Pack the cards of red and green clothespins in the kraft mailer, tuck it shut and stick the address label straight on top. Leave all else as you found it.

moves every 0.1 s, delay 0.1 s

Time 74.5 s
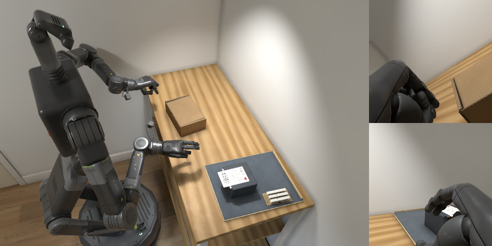C546 R503731438578556527562435455043t515520624i524577626m506580625r490540566l479540559e435729360 L457724529552583522424556468000t521456580i517454624m506457574r490460566l477461559e362691571

R522507465469509502500t500501500i500494500m500488500e513490490
R522507466470509502500t500502500i500495500m500495500e512489492
R522507466470509501500t500499500i500498500m500500499e513489492
R522507466469509501500t501504499i500496499m500499499r500500499
R521508466469509501500t500501500i500499500m500498500r500501500
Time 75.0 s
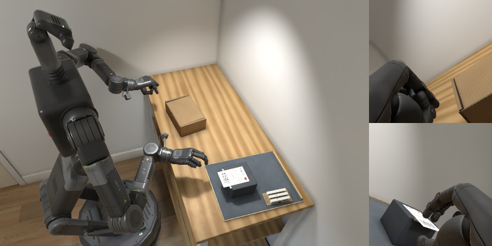C546 R514736417576560477560420489027t515526624i524566625m506569625r490540566l479540559e443723353 L457724529552583522424556468000t521456580i517454624m506457574r490460566l477461559e362691571

R521507467471509501500t500502499i500498499m500499500r500501500
R519508469473508501500t500507498i500496499m500498499r500500498l500500499
R515506476479506501500t500500501i500501500m500500501r500499500l500499500
R510504484486504501500t500503500i500499500m500498500r500500499
R505502493493502501500t501507498i499497499m500495499r500500497l500500498
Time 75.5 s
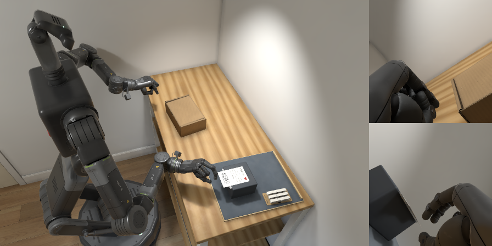C546 R522738402571547447562422513021t515529624i524564625m506567625r490540565l479539559e446719351 L457724529552583522424556468000t521456580i517454624m506457574r490460566l477461559e362691571

Rt500498500i500502500m500499500r500500501l500500501
Rl500500501
Rt499494502i501504501r500500502
R500499500
R504500501
R512500503e508499506
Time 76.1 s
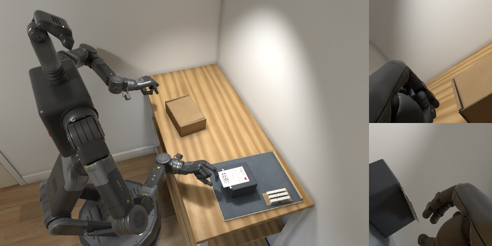C546 R523739401570545445562423516024t515527624i524567625m506566625r490540566l478539559e446719351 L457724529552583522424556468000t521456580i517454624m506457574r490460566l477461559e362691571

R518501505
R519501506
R516501505500500500500
R514498504
R511498503
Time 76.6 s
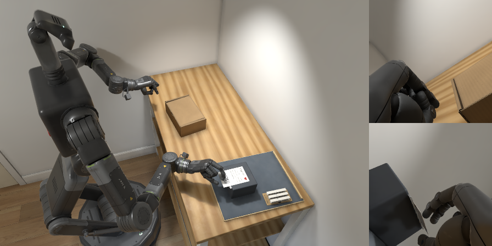C546 R530739403570545445562423516024t515527624i524567625m506566625r490540566l478539559e450719355 L457724529552583522424556468000t521456580i517454624m506457574r490460566l477461559e362691571

R509497503
R506496502
R504495501
R503496501t500505500i500496500m500496500
R502497500
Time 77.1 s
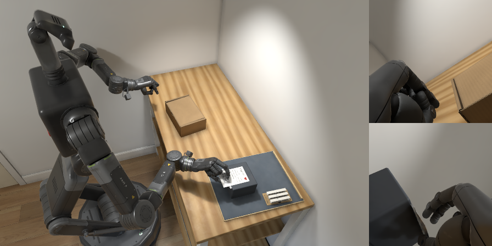C546 R534738404570545445562423516024t515527624i524567625m506566625r490540566l478539559e452719356 L457724529552583522424556468000t521456580i517454624m506457574r490460566l477461559e362691571

R501498500i500496500
Rt501506498i499498499m500498499
Rt500501500i500499500m500499500
Rt500503500i500496500m500496500
Ri500497501
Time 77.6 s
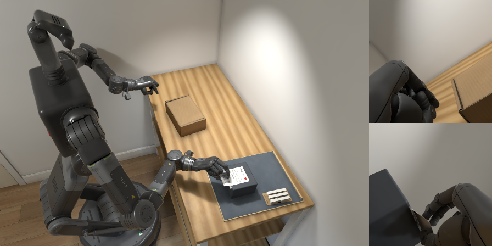C546 R535737404570545445562423516012t515534624i524562625m506561625r490540566l478539559e452719356 L457724529552583522424556468000t521456580i517454624m506457574r490460566l477461559e362691571

Rt500504500i500496500m500496500
Rt500504500i500495500m500496500
Rt500504500i500495500m500496500
Rt500504500i500495500m500496500
Rt500504500i500497500m500496500
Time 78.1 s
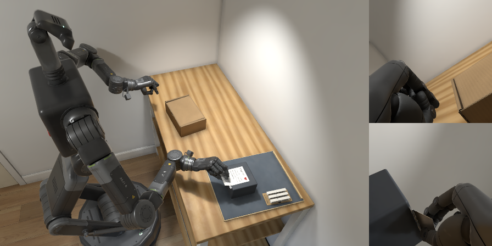C546 R535737404570545445562423516002t515539624i524555626m506555625r490540566l478539559e452719356 L457724529552583522424556468000t521456580i517454624m506457574r490460566l477461559e362691571

Rt500502500m499500500
R501500500t501508497i498494498m499497498r500500499l500500499
Rt502516493i497490496m499494496r500500497l501500497
Rt502520491i497488495m500492496
Rm500492496r500500497l501501497
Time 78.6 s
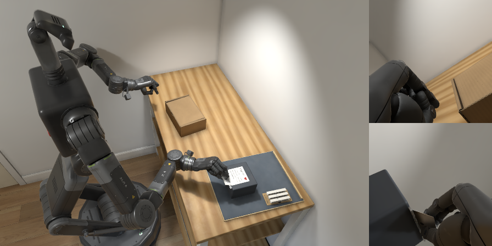C546 R535737404570545445562423516000t515541624i524554626m506552624r490540564l479539558e452719356 L457724529552583522424556468000t521456580i517454624m506457574r490460566l477461559e362691571

Ri497488495m500491496r500500497
Rr500500497l500500498
Rr500500497l500500498
Ri498488495l500501498
Rr500501497l500501498
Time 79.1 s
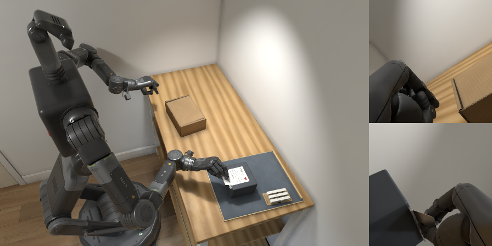C546 R535737404570545445562423516000t515542623i523554626m507552624r490540559l479540554e452719356 L457724529552583522424556468000t521456580i517454624m506457574r490460566l477461559e362691571

R500499500 L501500500499501500500
R501495501 L505501501497506497500
R501489501r499501499l500501499 L510502502495511495500
R501480501t501515494i498491496m498493496 L512503502494514494500
R501475501t501513495i498493497m498494497r500501499l500501499 L512504501493515493500
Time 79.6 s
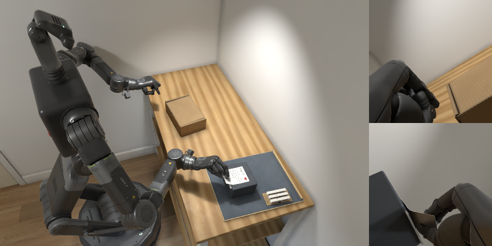C546 R536733404570545445562423516000t515542624i524552625m507552625r490541557l478541552e453718356 L461725529558581510423559474000t521456580i517454624m506457574r490460566l477461559e357688572

R500469500t501512496m499494497r500501499e508490495 L512504501493515493500
R500465501r500502499e510489495 L513504501493515493500
R499465504501499499500 L514503501493515493500
R497470509503497499500 L513504500493515493500
R492476516505494498500 L513503500493515493500
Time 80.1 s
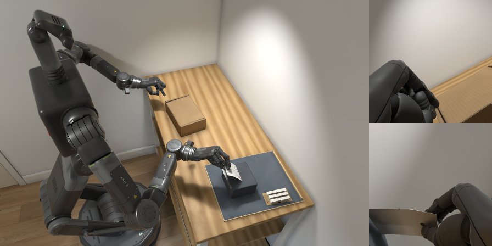C546 R535718406571546447561423515000t515542624i523553625m506552625r490543556l478542551e457714354 L468727528567573485425565487000t521456580i517454624m506457574r490460566l477461559e353688571

R489481523507492497500 L512503500494514494500
R485484531509488496500 L509503500495510496500e497521491
R482484538511485494500 L505502501497506497500e497518491
R479484544512482493500 L503501501
R479485546512480492500i499494498e500504506
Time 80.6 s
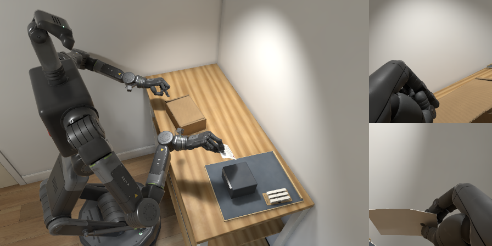C546 R529710421582546468553416515000t515542624i523553625m506552625r490543556l478542551e456716356 L472728528568567469428569493000t521456580i517454624m506457574r490460566l477461559e351696568

R478488549511477491500t502515494i499493497m499493496e501503505 L500499499500501500500
R478490549509476490500t502517493i499491496m499492495e501503505
R478493549507476490500t502518492i498490496m500491495e501503505 L500499500500500500500
R479495549505475489500e503500505
R479498550502474489500i497491497e506498505
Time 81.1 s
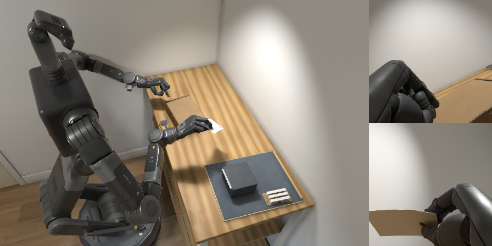C546 R519704448594534510532407518000t515542624i524553625m506552624r490543556l478542551e457718359 L472728528567567469428570494000t521456580i517454624m506457574r490460566l477461559e351697567

R479501550499473489500m498490495e509496505
R480504550496472489500e513494506
R481506550493471489500e516491507 L500499499
R481508549489471491500e519488509
R482509549487472492500e522486512
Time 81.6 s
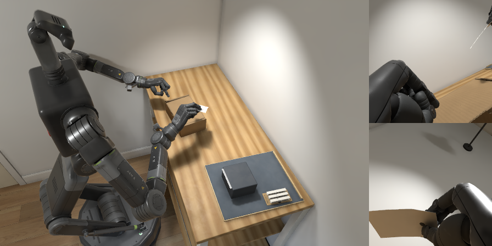C546 R508705475584519552502405532000t515542624i524553626m505552624r490543556l478542551e462717363 L472728528568567469428570494000t521456580i517454624m506457574r490460566l477461559e351697567

R482511549484473494500
R483513550482475496500
R484513548480478499500
R485513543480481500500e525483528
R487511536482485501500e529475528
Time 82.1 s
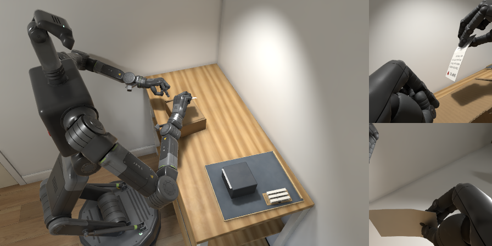C546 R499711501558533575478418553000t515542624i524553626m505552624r490543556l478542551e472711373 L472728528568567469428569494000t521456580i517454624m506457574r490460566l477461559e351697567

R489509530485490502500e529469527
R493506520489494502500e522473521
R496503512492496501500e515480514
R498502504496498501500t501515494i498492497m500493496e508489507
Rt501512496i499494498m501494497e503495503
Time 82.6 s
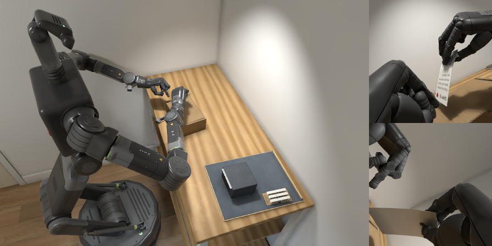C546 R494716513546550573471430566000t515542624i524553626m505552624r490543556l478542551e484699384 L472729528567567468428569494000t521456580i517454624m506457574r490460566l477461559e351697567

hold
Ri498494497
Rm499493496
hold
hold
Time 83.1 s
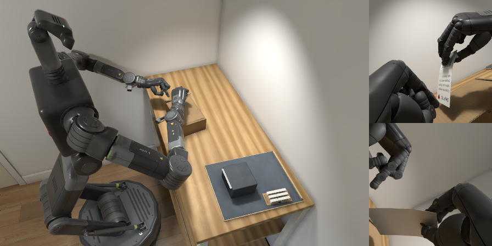C546 R494716513546551573472430566000t515542624i524553625m506552625r490543556l478542551e485698385 L472728528567567469428569494000t521456580i517454624m506457574r490460566l477461559e351697567

R499498498 L499498498
hold
L499498498
hold
hold
hold
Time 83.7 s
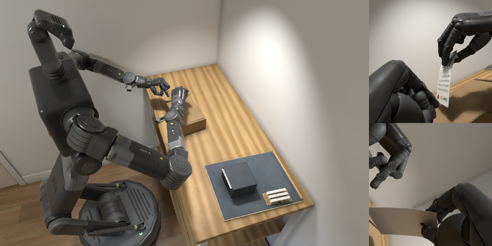C546 R494716513546550573472430566000t515542624i523553625m506552625r490543556l478542551e485698384 L472728527568567469428570494000t521456580i517454624m506457574r490460566l477461559e351696567

R500505498502498497500 L507501497
R500511497503496493500 L515504495
R501517493503495493500t501513495 L519505493
R503515491502496494500t501512495e442566499 L518505494
R506520486499499496500t501514494i499492497m499492495e445554500 L517504494
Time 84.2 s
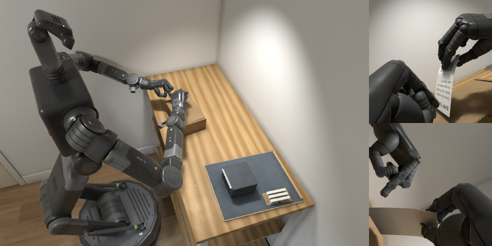C546 R494720512545545577463431562000t515542624i523553625m506552625r490543556l478542551e476710383 L477730526567567468428569494000t521456580i517454624m506457574r490460566l477461559e356698567

R506517485499500497500t501517493i498491497m499491495e462531499 L517505494
R507519485497500497500 L518505494500499500500
R506519488496500497500t501512496i499495498m500493497 L518506494
R504519492494500498500i499494498 L516508494
R502517495494500498500 L512510495
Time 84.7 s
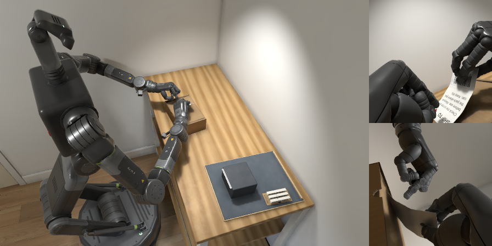C546 R497732505547547575459437566000t515542624i524553626m505552625r490543556l478542551e459726381 L487734523568567469428569493000t521456580i517454624m506457574r490460566l477461559e367702564

R501511497495500498500m500493496 L507511496
R500508499497500498500 L503511497
R500503499 L500510497
R499501499 L499508498e498509494
L499506500e498507495
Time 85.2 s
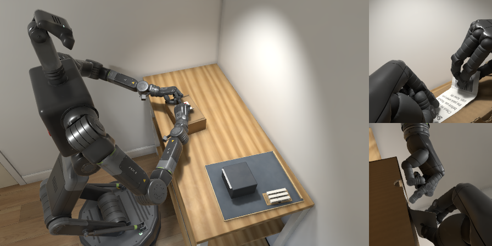C546 R498736505548549572457441569000t515541624i524553626m506552625r490543556l478542551e461724380 L489739521568567469428569493000t521456580i517454624m506457574r490460566l477461559e368708561

L500504500e499505497
hold
Li500499500
Li500498501
hold
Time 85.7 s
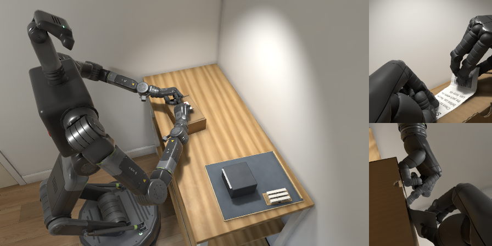C546 R497736504548549572457441569000t515541624i524553626m506552625r490543556l478542551e461724380 L489740521568567469429570493000t521456580i518453624m506457574r490460566l477461559e367710559

Li499497501
Li499498501
hold
R500500500
Li500501500
R500500500 Li500499500
Li499500500
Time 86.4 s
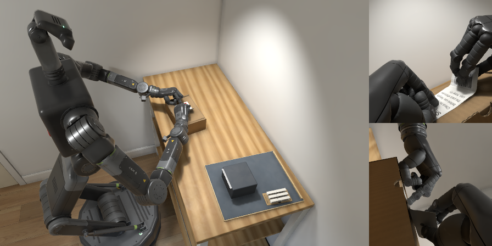C546 R497736504548549572457441569000t515541624i524553626m506552625r490543556l478542551e461724380 L489740521568567469429570493000t521456580i517452625m506457574r490460566l477461559e367710559

Li500499500
hold
hold
L500502499i499497501
L499503499i499498501
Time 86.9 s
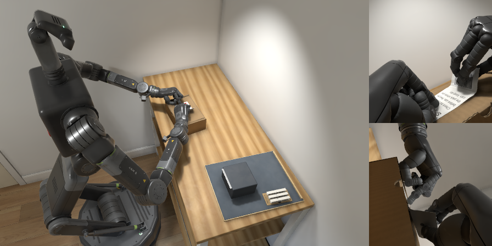C546 R497736505548550572457441569000t515541624i524552626m506552625r490543556l478542551e461724380 L489740521568567469429570493000t521456580i517453624m506457574r490460566l477461559e367710559

hold
Rt501508497i499497499m500495498 L500503499
Rt500502500i500499500m500499500
Rt500499500i500501500m500501500 Li500501500
Rt500499500i500502500m500501500
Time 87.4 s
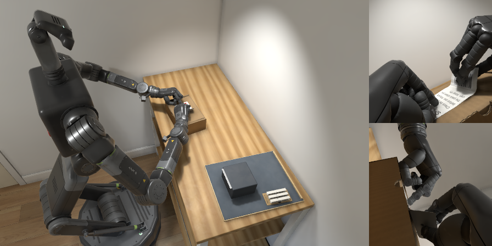C546 R497736505548549572457441569000t515541624i524553626m506552625r490543556l478542551e461724380 L489740521568566469429570493000t521456580i517450625m506457574r490460566l477461559e367710559

Rt500498500i500502500m500502500 Li500502499
Rt500497500i500503500m500503500
Rt500492500i500508500m500507500r500499502l500499501
Rt500490500m500507500r500496504l500500503 Li500499500
Rt499491499m500506500r500499505l500499504
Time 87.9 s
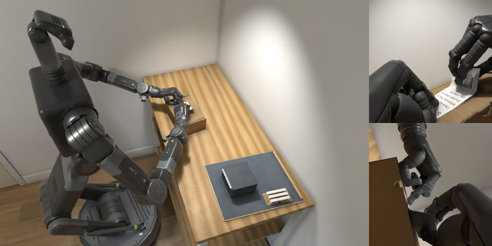C546 R497736505548549572457441569005t516537624i524557626m506557625r490543556l478542551e461724380 L489740521568566469429570493000t521456580i517452624m506457574r490460566l477461559e367710559

Rt499493499r500499503l501497504
Rr500501504l501498505
R501498497t498498500
R502498495r500501503 Li499498501
R503498493t497499501r500500502l500500501
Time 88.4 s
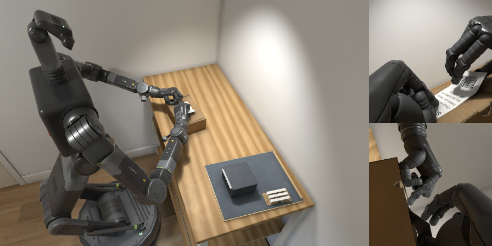C546 R497736505548549572457441569019t516528623i524562626m506562625r490541563l479539558e461724380 L489740521568566469429570493000t521456580i517452624m506457574r490460566l477461559e367710559

R503497493t497500501l500500501
R503497495r500499501 Li500501499
Rt496500500r500499501 Li500503499
Rt496500500
Li500502499
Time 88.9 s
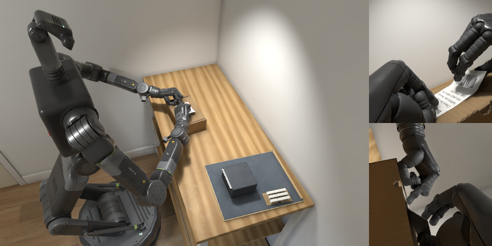C546 R498736503548550573457441569017t517530624i524562626m506562625r490541565l478539559e461724379 L489740521568566469429570493000t521456580i517450625m506457574r490460566l477461559e367710559

Rt499501500
Rt501502500 Li500502499
Rt502502500
hold
Rt501500500
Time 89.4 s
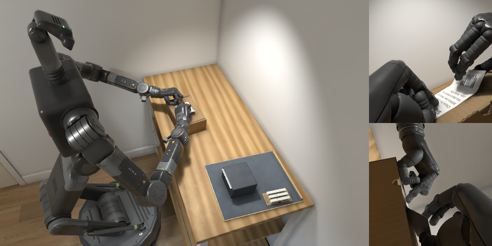C546 R498735503548549572457441569016t514531624i524562626m506562625r490540566l478539560e461724379 L489740521568566469429570493000t521456580i517451625m506457574r490460566l477461559e367710559

hold
hold
R503495489t500496500i499503499m500503500
R506491476t500492500i499508499m500508500 L499502500
R508485465 L501497497i500501499
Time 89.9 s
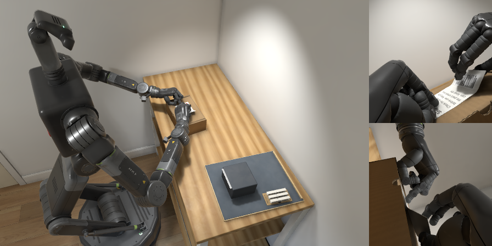C546 R499735501548549572457441569018t515530624i524563626m506563625r490540566l478539560e461724378 L489740521568566469429570493000t521456580i517451625m506457574r490460566l477461559e367710559

R506480461t500499500i500502500m500501500 L503493492500501500500i500500499
R501473458t500496500i500504500m500504500e500478459 L506491484
R494470458t500491500i500509500m500509500e499474456 L509493479500502500500i500498500
R486467460t500485500i500515500m500515500e500469456 L509498481
R482469465t500483500i500517500m500517500e500466459 L506504486
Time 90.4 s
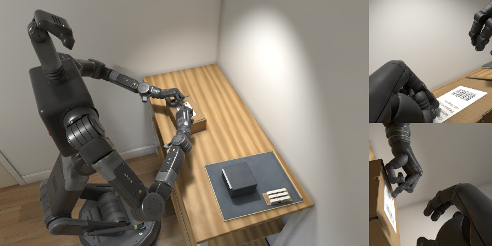C546 R500724482548549572457441569037t515521624i523573625m506573625r490540566l478539560e460715359 L492738516568566468429570494000t521456580i518454624m506457574r490460566l477461559e372707561

R482475474t500482500i500517500m500517500e500470469 L503506492i500498501
R487482484t500482500i500517500m500517500e499479480 L501506497
R493491493t500483498i500515499m500517500e499491490 L500506500
Rm500511500e500497497 L500504501i499499500
Ri500504499e500501500 Li499499500
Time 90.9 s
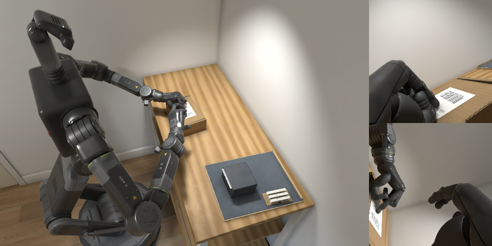C546 R492713470548549572457441569096t515491624i523603625m507604626r490540566l478539560e460702344 L493740511567566467429570495000t521456580i518453624m506457574r490460566l477461559e375709558

Re500501500 L500502500
Re499501500 L502498497i499498501
R500499501499500500500e500500500 L504493493
L507492485
L508494480
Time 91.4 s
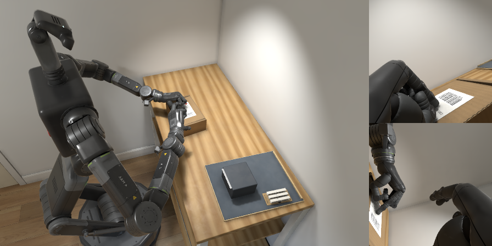C546 R493713470548550572457441569096t515488623i524606624m507606625r490540566l478539560e460702344 L494739510567566467428570495000t521456580i517452625m506457574r490460566l477461559e377707559

L507499481i500501500
L505503486e512500496
L502506493e506502496
L500506498
L499505501
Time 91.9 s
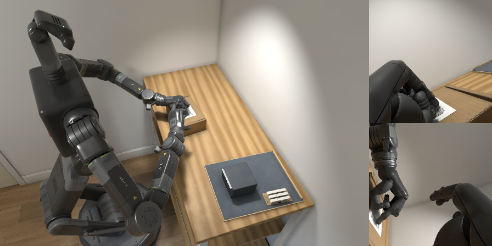C546 R493713470548550572457442569096t515488623i524606624m507606625r490540566l478539560e460702345 L497740502567567467428570495000t521456580i517453624m506457574r490460566l477461559e383708557

L499504501
hold
R500500500
hold
hold
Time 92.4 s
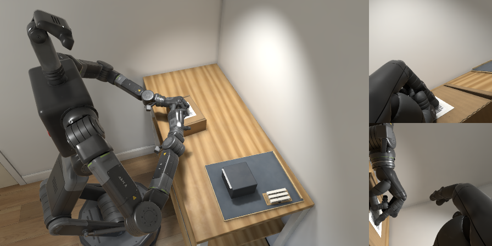C546 R492713470548550572457442569096t515488623i524606624m507606625r490540566l478539560e460702345 L497740502568566467429570495000t521456580i517452625m506457574r490460566l477461559e383708557

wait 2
Li500501500
hold
L498497503
L495487507
L488478517
L478474527
L470475536e465476522
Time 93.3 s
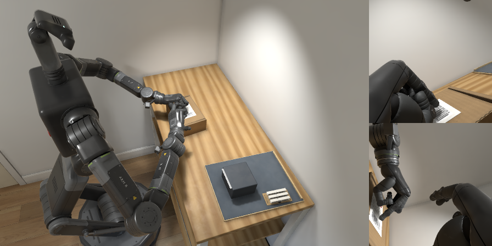C546 R493713470548550572457442569096t515488623i524606624m507606625r490540566l478539560e460702345 L495736505567567467428570495000t521456580i517452624m506457574r490460566l477461559e381704560

L466477540500501500500e458477519
L465477544e452480515
L465478544
L466479542
L469481537
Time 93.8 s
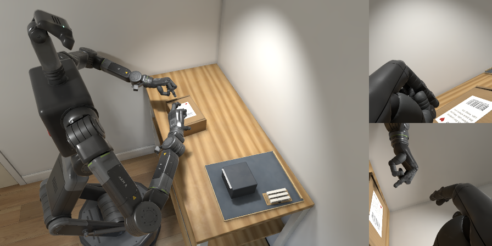C546 R493713470548550572457442569096t515488623i524606624m507606625r490540566l478539560e460702344 L479724526567567467428570495000t521456580i517452624m506457574r490460566l477461559e359694569

L471483535
L471482537
L471481538
L476484531
L485489520
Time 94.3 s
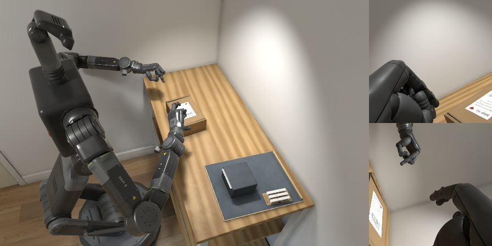C546 R492713470548550572457442569096t515488623i524606624m507606625r490540566l478539560e460702345 L462714547567567467428569495000t521456580i517452624m506457574r490460566l477461559e335696564

L493494510
hold
hold
L501499500
hold
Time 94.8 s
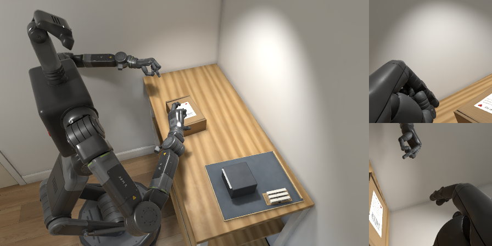C546 R492713470548550572457442569096t515488623i524606624m507606625r490540566l478539560e460702344 L459712551567567467428570495000t521456580i517452624m506457574r490460566l477461559e334696563

hold
hold
L501500501
hold
L501500501
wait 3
Lt500499501i500497501
Lt499501516i499484504m500499509r500501504l500500501
Lt497516536i500469504m499489531r499499523l501502513
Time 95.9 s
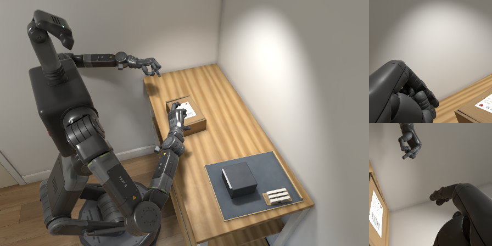C546 R492713470548550572457442569096t515488623i524606624m507606625r490540566l478539560e460702344 L460713551567567467428570495000t521456581i517452625m506457574r490460566l477461559e334696563

Lt495545540i502453499m498460546r498475549l499492537
Lt496549525i504464498m499448538r498448549l496460546
Lt498538506i502473496m499456517r499438528l493435526
Lt499518498i502486496m500474502r500463506l495451506
Lm500487499r500481498l499473493
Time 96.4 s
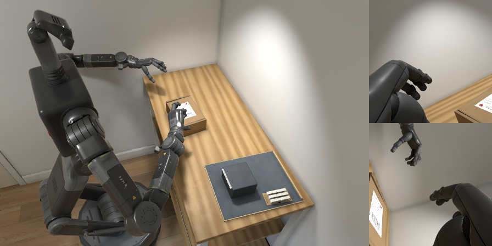C546 R492713470548550572457442569096t515488623i524606624m507606625r490540566l478539560e460702344 L460713551567567467428570495091t515508624i520400626m504403626r488404624l472412608e334696563

hold
Ll500495497
Ll500498499
hold
hold
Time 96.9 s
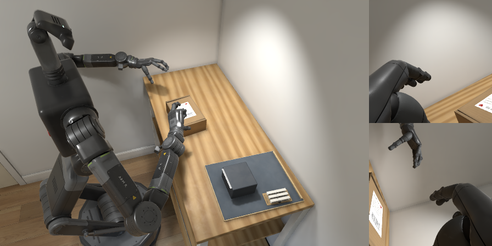C546 R492713470548550572457442569096t515488623i524606624m507606625r490540566l478539560e460702344 L460713551567567467428570495096t515512623i520399626m504394625r488394622l472396602e334696563

hold
hold
hold
hold
hold
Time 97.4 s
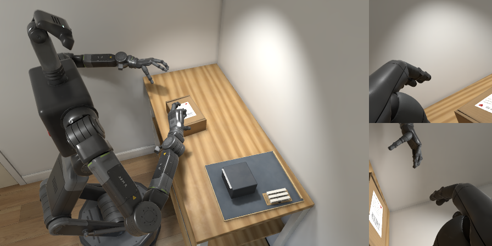C546 R492713470548550572457442569096t515488623i524606624m507606625r490540566l478539560e460702344 L460713551567567467428570495096t515512623i520399626m504394625r488394622l472396602e334696563

hold
hold
hold
hold
hold
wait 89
done
